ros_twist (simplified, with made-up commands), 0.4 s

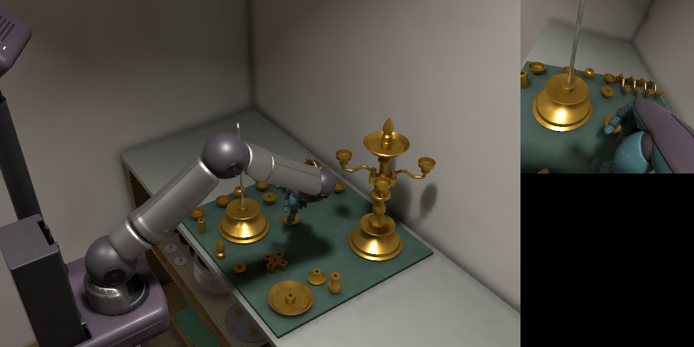R 602 89 143, -24 13 -96, 44 90 2, 24, tips 15 19 125, 15 73 126, 6 44 74, -10 40 66, -21 40 59. Base. Camera -157 -1001 1258, 42 69 -59, 84 -54 -3

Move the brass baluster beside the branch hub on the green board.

twist: {linear: {x: 0.038, y: -0.266, z: 0.006}, angular: {x: -0.01, y: 0.02, z: 0.13}}
gripper: {position: 0.024}
thumb: {thumb_x: 0.000, thumb_y: 0.000, thumb_z: 0.000}
index: {index_x: 0.000, index_y: 0.000, index_z: 0.000}
middle: {middle_x: 0.000, middle_y: 0.000, middle_z: 0.000}
ring: {ring_x: 0.000, ring_y: 0.000, ring_z: 0.000}
little: {little_x: 0.000, little_y: 0.000, little_z: 0.000}
cmd_vel: {linear: {x: 0.000, y: 0.000}, angular: {z: 0.000}}
